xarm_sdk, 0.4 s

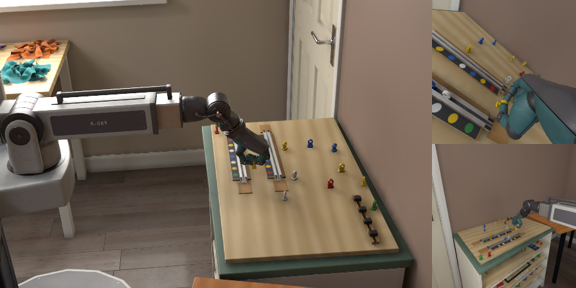R 658 -143 847, -6 1 -100, 96 -26 -6, 0, tips 18 41 103, 20 54 103, 7 32 75, -8 28 68, -17 30 59. Base. Camera 150 -1560 1793, 23 84 -50, 96 -29 -3
arm.set_servo_cartesian([658.5, -142.6, 847.5, -176.5, 0.1, 74.8])
arm.set_gripper_position(0)
arm.move_thumb(18.1, 40.6, 103.5)
arm.move_index(19.7, 54.1, 102.8)
arm.move_middle(6.7, 31.9, 74.8)
arm.move_ring(-8.2, 28.3, 68.4)
arm.move_little(-16.6, 30.0, 59.1)
base.move(0.0, 0.0, 0.0)

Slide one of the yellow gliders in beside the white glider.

arm.set_servo_cartesian([620.4, -171.6, 822.8, -176.1, 0.0, 72.1])
arm.move_thumb(21.0, 62.1, 85.9)
arm.move_index(24.6, 35.1, 84.8)
arm.move_middle(6.8, 32.8, 70.0)
arm.move_ring(-8.1, 28.3, 64.4)
arm.move_little(-16.8, 31.0, 57.1)
